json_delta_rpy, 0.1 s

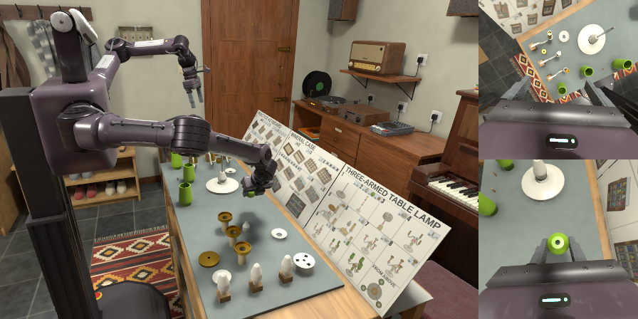R 612 -135 113, 2 61 -79, 100 -3 0, 41. L 528 363 371, 18 -11 -98, -53 -85 0, 110. Base. Camera 194 -1059 714, 34 85 -41, 93 -36 1

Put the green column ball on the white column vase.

{"right": {"position": {"x": -3.2, "y": 20.4, "z": 12.0}, "grip": 0.01}}
